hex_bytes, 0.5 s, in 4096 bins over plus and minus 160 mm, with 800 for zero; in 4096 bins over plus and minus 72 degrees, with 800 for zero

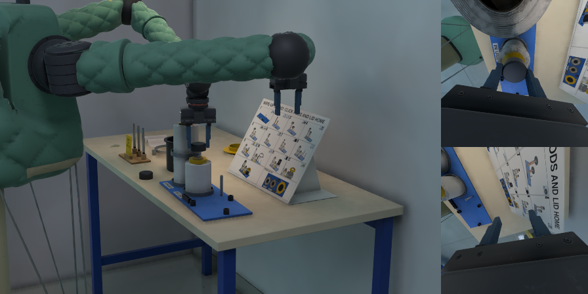R 216 416 2145, 0 100 0, 94 0 35, 58. L -70 524 2138, 0 100 0, 100 0 10, 49. Base. Camera 697, 0 24 97, 100 0 0

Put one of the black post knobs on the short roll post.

8008008008008008007887E47EC8B0800800800A4E800800800
